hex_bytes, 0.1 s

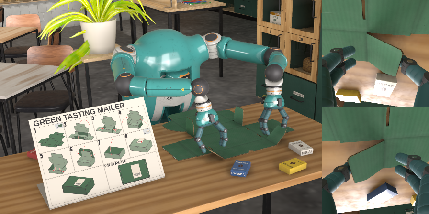R 161 782 1696, 19 97 -14, 89 -11 44, 67, tips 0 -43 145, 12 41 147, -12 41 147. L 424 782 1820, -1 98 -22, 91 10 41, 66, tips 0 43 145, 12 -40 146, -12 -41 147. Base. Camera 1608, -2 34 94, 100 5 0

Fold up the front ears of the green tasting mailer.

7F08797B07527FD80079F8008008008008008008008008007F07867A88B97F6807799800800800800800800800800800800800800
